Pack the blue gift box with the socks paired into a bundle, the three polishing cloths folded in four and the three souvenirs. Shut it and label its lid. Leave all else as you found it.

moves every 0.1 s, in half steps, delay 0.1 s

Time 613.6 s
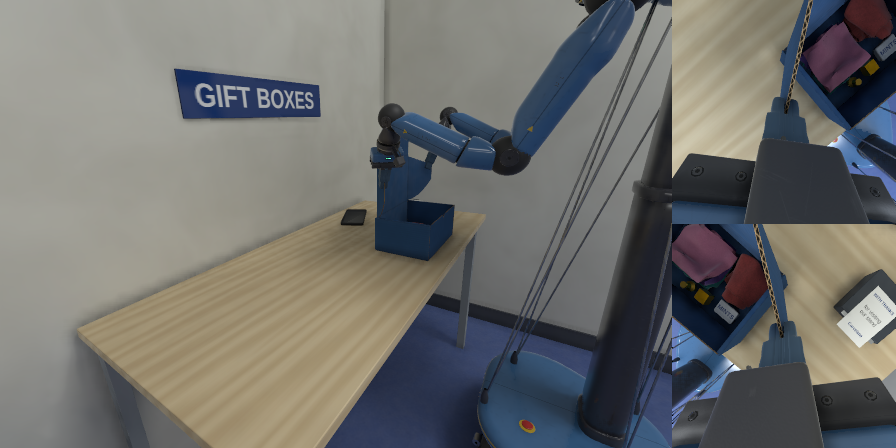C519 R599554593461591490474499597002e677527547 L539554505495591540599501511002e611527449

R503500473498530501500 L525500507500470500500
R501500473500532500500 L525500507500468500500
R499500474499530498500 L524500510500468500500
R499500474497530499500 L522500511500470500500
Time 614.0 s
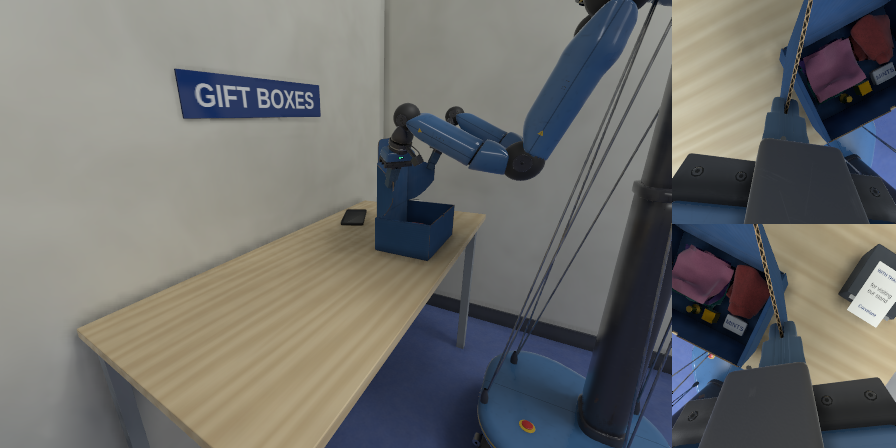C519 R600554587459591500498499600002e682530541 L545554506485591538594501535002e618530447

R496500473498532501500 L522500511500470500500
R496500473500532500500 L522500514500468500500
R495500475500530500500 L521500517500468500500
R493500476500530500500 L519500516500470500500
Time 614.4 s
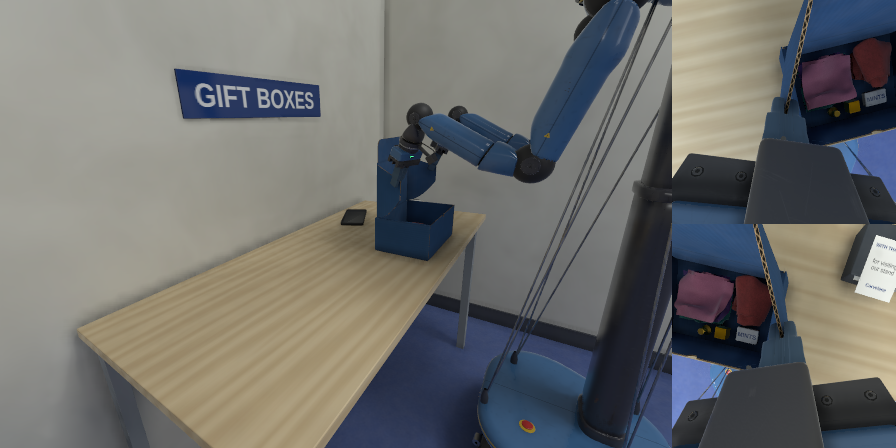C519 R599554582460591510522500597002e684532536 L550554509476591533582501557002e624531447

R491500477498530501500 L519500516500470500500
R490500478498528501500 L517500517500472500500
R489500481500528500500 L514500517502474499500
R489500481500526500500 L513500515502476499500
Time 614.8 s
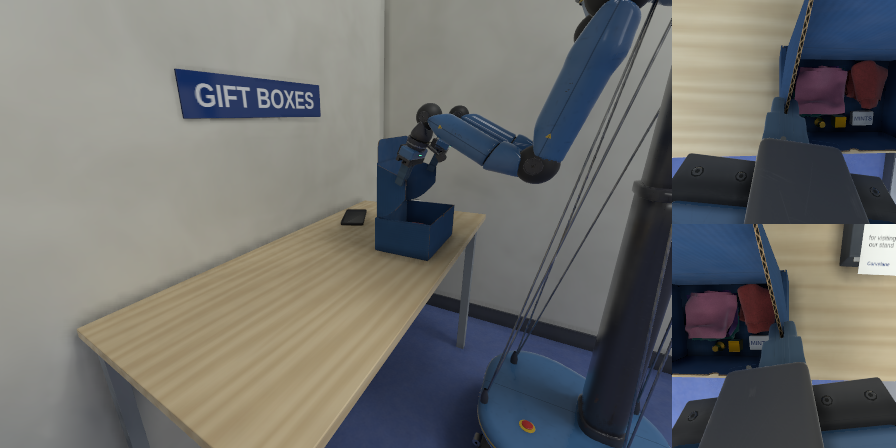C519 R598554577463591518544500590002e684532532 L554554512469591527567501574002e627532448

R489500484500522500500 L511500516500478500500
R493502486499520503500 L512502514501480502500
R495504486501518504500 L512504511502482503500
R498504487503514505500 L513506505503486505500
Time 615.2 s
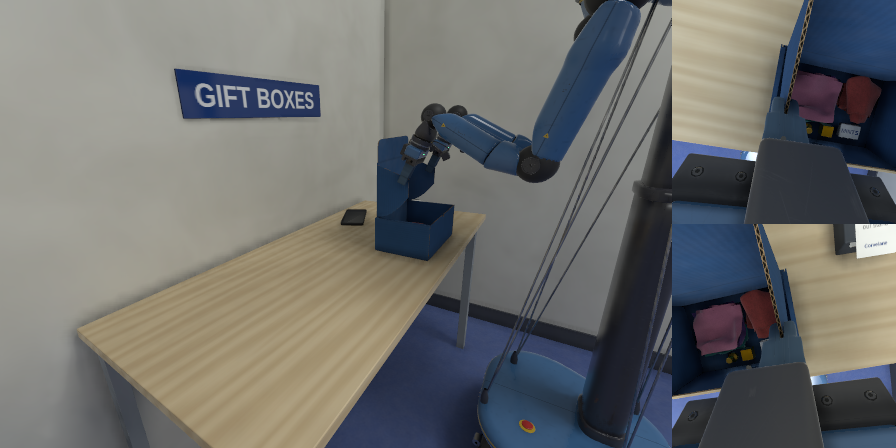C519 R596554573467591525560500580002e683532531 L557554516464591522553500585002e628532450

R502506489503508505500 L511506502503490505500
R503504493501504504500 L507504500502496503500
hold
hold
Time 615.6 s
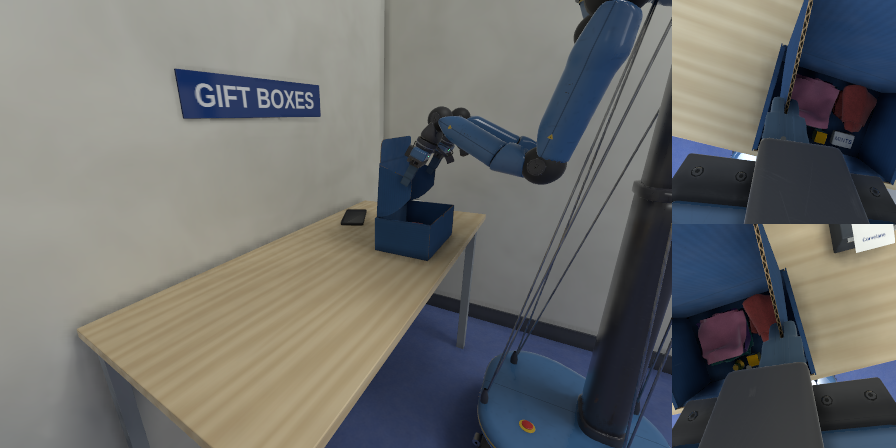C519 R596555571465589530565500576002e686533529 L559555516459589521546500589002e631533448

hold
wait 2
R502502499
hold
hold
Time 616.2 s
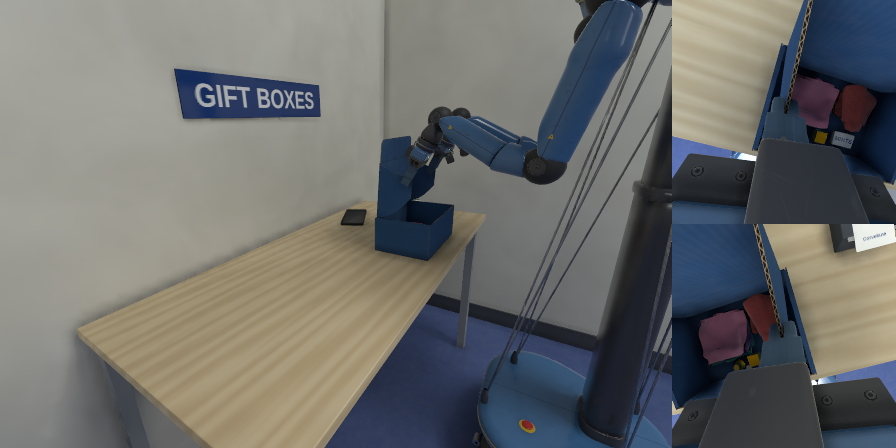C519 R596555571465589529566501576002e686533529 L559555516459589521546500589002e631533448

R507506495503500505500 L505506497503500505500
R511512492507500510500 L510512493507500510500
R516514489508500511500 L516514491508500511500
R516516489509500513500 L518514490508500511500
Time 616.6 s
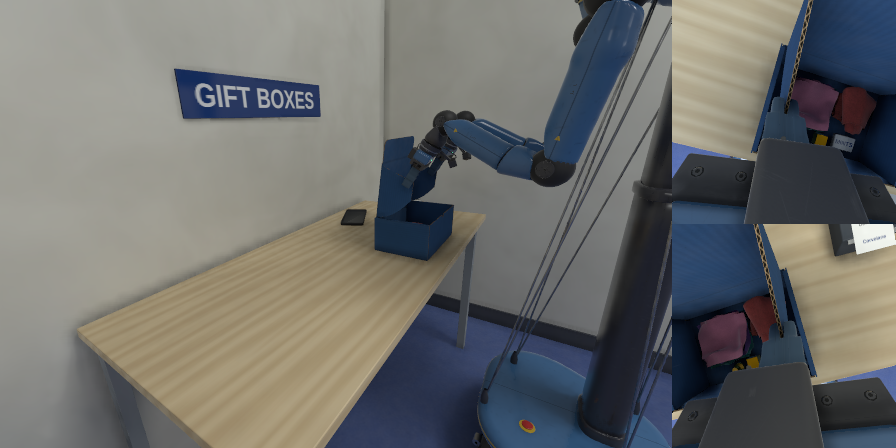C519 R597557570461586533565501576002e690534527 L560557515455586525546499589002e635534444

R516518489509500516500 L516518489509500513500
R518518490509498513500 L514518488509502513500
R516520491509498513500 L514518488509502513500
R516520491509498513500 L514520488509502513500
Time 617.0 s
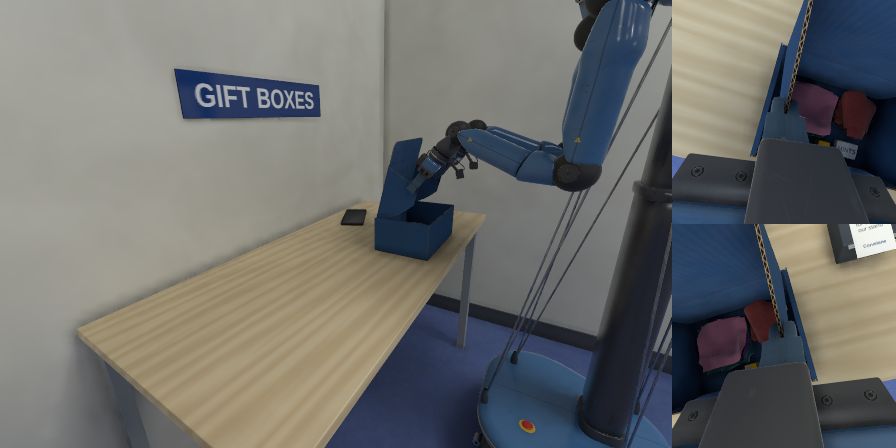C519 R601561567451578539565503576002e702535523 L564561513446578531547497588002e643535435

R516520491509498513500 L515520490509502513500
R514522493509498513500 L515520490507502514500
R514522493509498513500 L512522489507502514500
R514524493509498513500 L510522490509502513500
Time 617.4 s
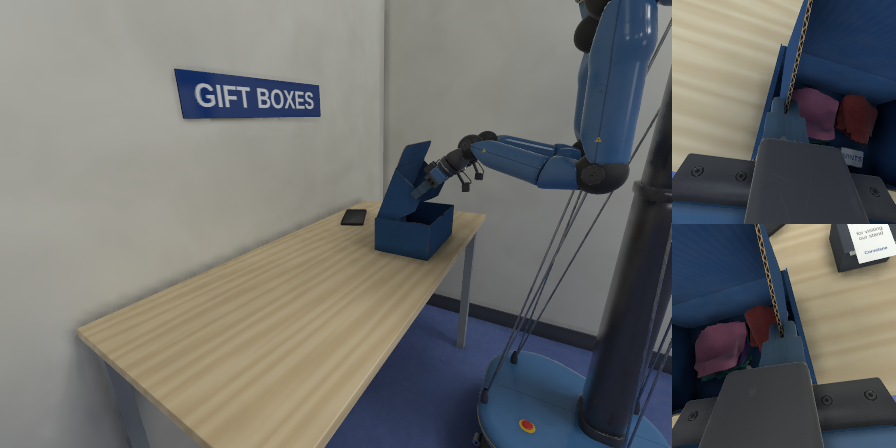C519 R604565566442568544563503578002e713534520 L566565511437568538549497587002e650535426

R514524495509498513500 L510522490507502514500
R512524496511498512500 L510524490507502514500
R512524496511498512500 L508524490507504514500
R512524496510496510500 L508524490506504513500
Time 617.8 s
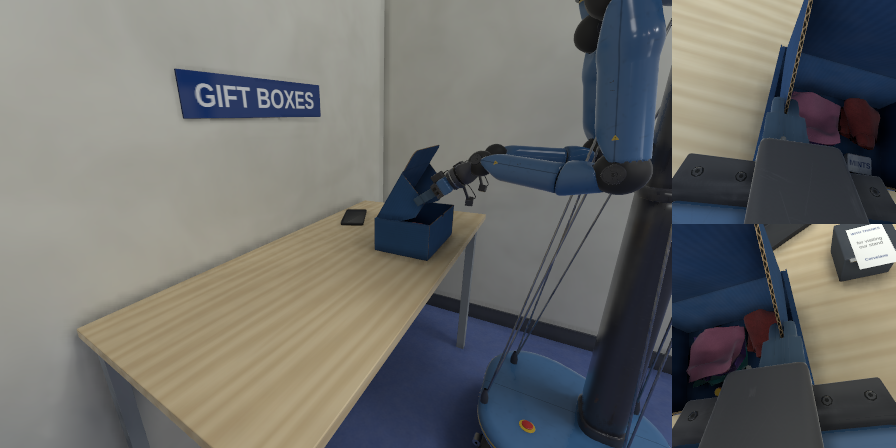C519 R606570565434557549561503579002e722533518 L568570509430557544551497586002e655533418

R512526496510498510500 L508524490506502513500
R510526498509498513500 L507526493507500514500
R510526498509498513500 L507524493507500514500
R509526499508500511500 L505524494506502513500
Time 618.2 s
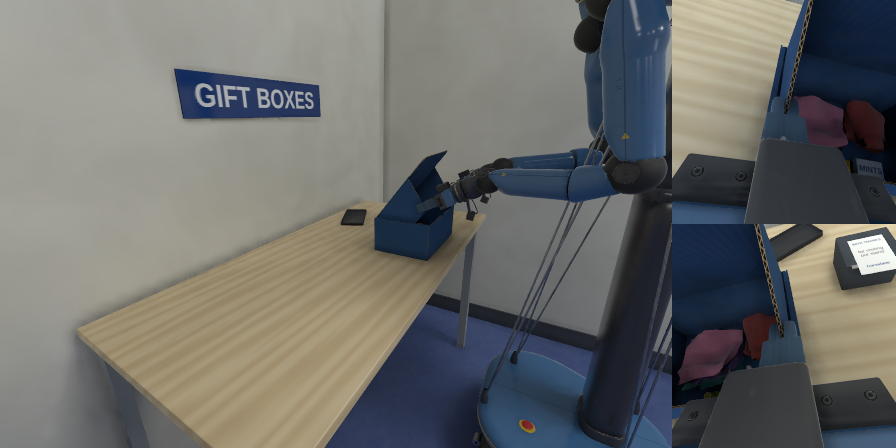C519 R609575564427545551558502581002e727532517 L569576507425545548553498585002e657532414

R507524500508502511500 L504522495506502513500
R506522498507500510500 L505520497507500510500
L503512498502500503500
hold
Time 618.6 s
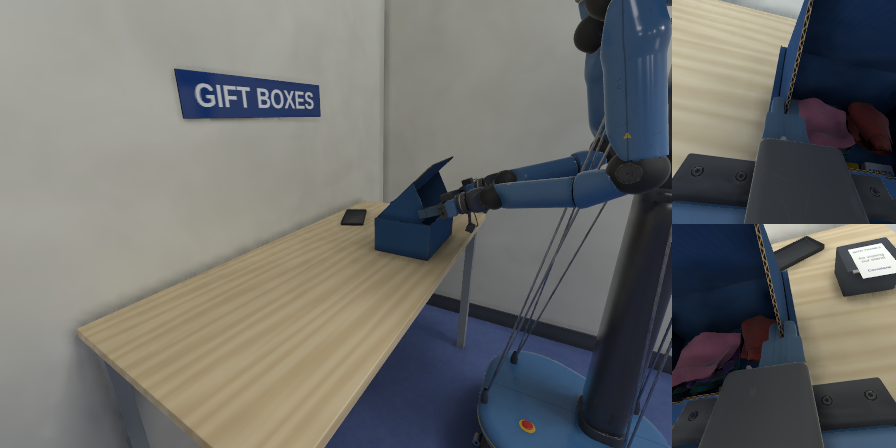C519 R610580564423535553557502582002e728532517 L570580506422535551554498584002e658532413

L502502499499500498500
R503504501
hold
hold
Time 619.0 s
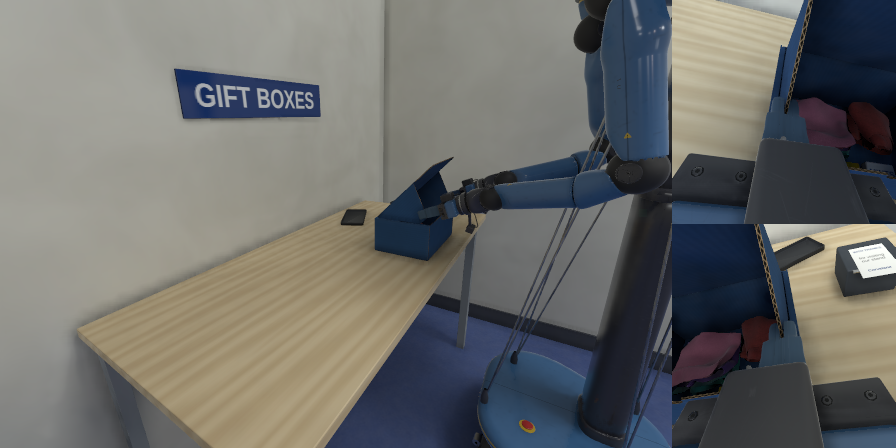C519 R610580564423535553557502582002e728532517 L570580506422535552555499584002e658532413

hold
R502502499499500498514
hold
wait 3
R500500500
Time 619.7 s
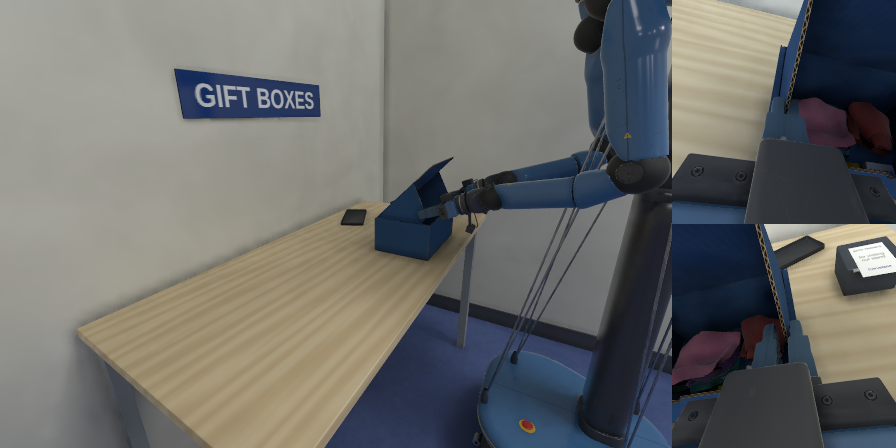C519 R610580564423535553557502582014e728532517 L570580506422535552555499584002e658532413

R508496494
R522492487
R534486479
R536480475
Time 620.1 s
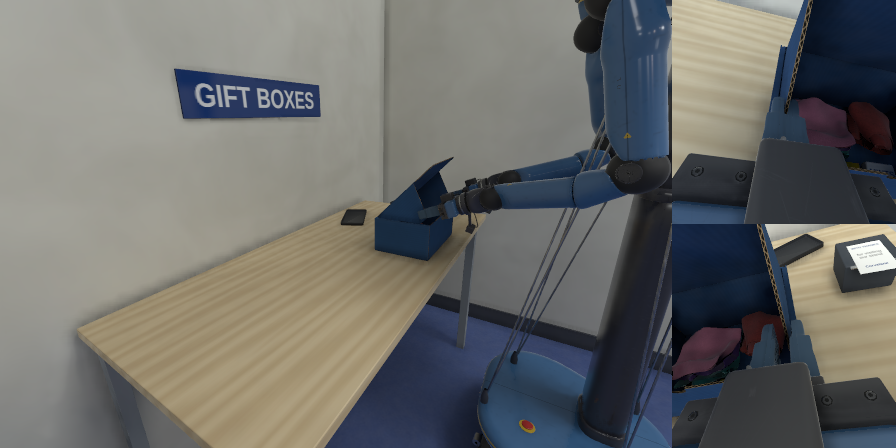C519 R613579562423536553557502582016e731531517 L570580506422535552555499584002e658532413

R532480480503496493505
R522482490506488484500
R513482498508482480508
R511480505508482480500
